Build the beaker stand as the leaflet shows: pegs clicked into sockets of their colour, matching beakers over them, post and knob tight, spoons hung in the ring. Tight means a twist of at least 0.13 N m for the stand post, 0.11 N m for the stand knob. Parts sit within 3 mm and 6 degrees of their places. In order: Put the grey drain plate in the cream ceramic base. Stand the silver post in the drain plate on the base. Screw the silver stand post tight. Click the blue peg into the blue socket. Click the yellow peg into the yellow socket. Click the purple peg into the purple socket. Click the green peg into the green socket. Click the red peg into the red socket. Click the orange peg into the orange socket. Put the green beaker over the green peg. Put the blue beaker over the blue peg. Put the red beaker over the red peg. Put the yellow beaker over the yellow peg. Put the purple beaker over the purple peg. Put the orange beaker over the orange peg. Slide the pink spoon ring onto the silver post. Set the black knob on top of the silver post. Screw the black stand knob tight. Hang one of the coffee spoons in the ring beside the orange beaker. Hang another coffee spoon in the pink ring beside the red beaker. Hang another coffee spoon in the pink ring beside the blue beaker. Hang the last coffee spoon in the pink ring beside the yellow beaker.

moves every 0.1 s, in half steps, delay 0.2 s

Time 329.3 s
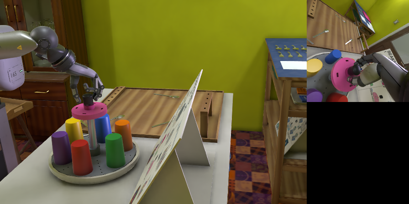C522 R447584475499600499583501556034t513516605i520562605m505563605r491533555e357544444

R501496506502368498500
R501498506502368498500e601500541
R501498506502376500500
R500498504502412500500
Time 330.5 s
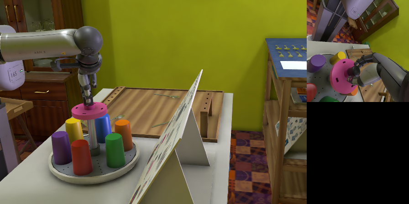C522 R448583475500600500473500596034t513516605i520562605m505563605r491533555e384543454

R498498502500504500500t500506500i500495500
R498498502500510500500t500504500i500495500m500495500
R498498502500516500500t500498500i500495500m500495500
R498498502500530500500t500498500i500497500m500499500
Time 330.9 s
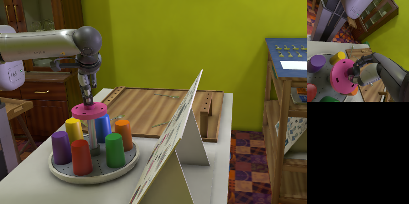C522 R448583475500600500475500597025t512520605i520558605m505558605r491533555e384543454

R500498502500548498500t501506499i499499499m500499499
R500498500498580498500t501511498i499497499m500497498r500501498
R500498500500610500500t501512497m500496498r500500497
R498498500500628500500t501510498i499494499m499495499e397510459
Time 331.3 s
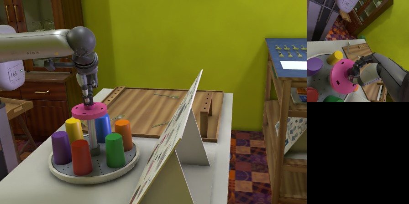C522 R448583475500600500494500600023t512520605i520556605m506557605r491533555e380542452

R498498502502636498500m499494498r500500498
R498498502502636498500t500508498i499493498r500500498
R500498502502636498500m500494498r500500498
R500498502502634498500e451494493
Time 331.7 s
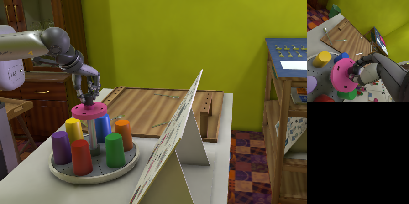C522 R447584475499600498562502578021t513523604i520557606m505557605r491534552e365543446

R500496502502634496500r500501498
R500496502500636496500
R500496500500638496500
R500496500498640496500r500501498e556438534
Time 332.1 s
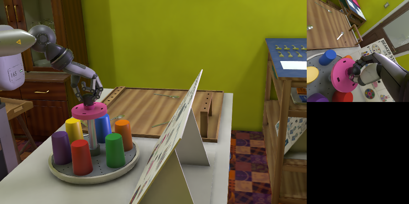C522 R447584476499600500599501513021t512523604i520556605m505557605r491534550e356542444

R500496500498642496500
R500496500500642498500
R500496500500642498500e598440570
R500496500498642498500
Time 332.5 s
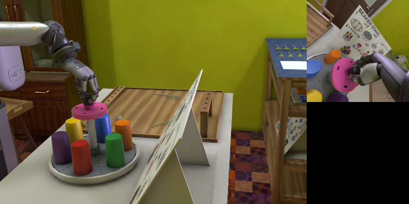C522 R448584476499600500578501438021t512522604i520556605m505557605r491535548e363532449

R498496500498638498500
R498496502498604498500e568486553
hold
R496496502498522498500
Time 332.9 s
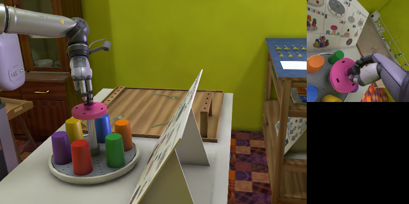C522 R448584475500600501509501400021t512521604i520555605m505556605r491535547e379524461

hold
hold
hold
R498496500500498500500t501506499i499498499m500498499
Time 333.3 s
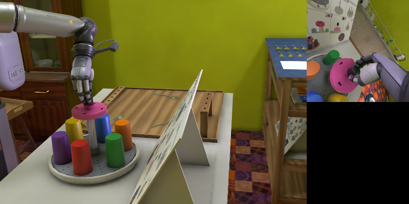C522 R448584475500600500492500400021t512521604i520555605m505556605r491535547e384523464

R498496500500496500500t500501500i500499500m500499500
R498496500500488500500t500499500i500501500m500501500
R496496500500474500500t500498500i500502500m500503500
R498496502500440500500t500497500i500504500m500504500
R498498502500408502500t500496500i500506500m500505500r500500501e438516450
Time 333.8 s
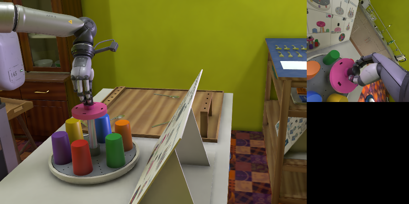C522 R448584475500600500495500400023t512520605i520556605m505556605r491535547e384523464

R498498502500384500500t500496500m500504500r500499504
R498498502500374500500t500498500m500503500r500498505
R498498502500372500500i500502500r500498505
R498498504498370500500r500499504e415568441
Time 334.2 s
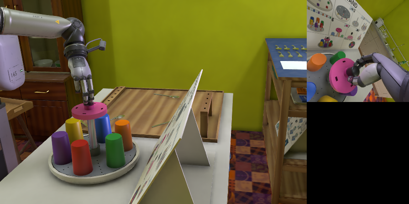C522 R448583475500600501538501408032t512516605i520561605m505561605r491535548e375525457

R498498504498370498500r500500503
R500498502500370498500
R500498502500370498500
R500498500500370498500
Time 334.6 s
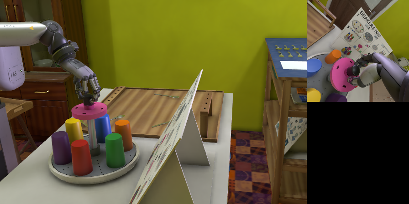C522 R447583475499600500591501458035t512515604i520563605m505563605r491533554e361535447

R502498500500370498500
R502498500500370498500
R502498502500370498500e551510507
R500498504502368498500
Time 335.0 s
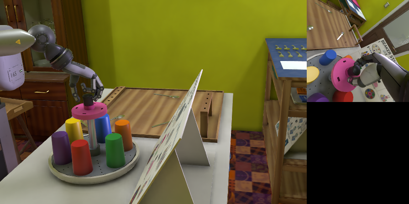C522 R447584475498600500595501531035t512515605i520563605m505563605r491534555e356542444

R501496506502368498500
R501496506502368498500
R501496506502368498500
R501498506502376500500
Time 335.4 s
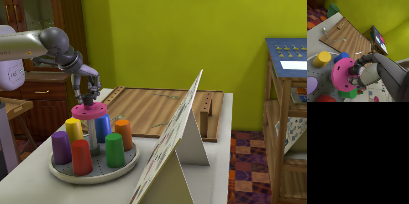C522 R447584475499600499548502588035t512515605i520563605m505563605r491534555e366543446

R500498504502410500500
hold
hold
R496498502500496500500
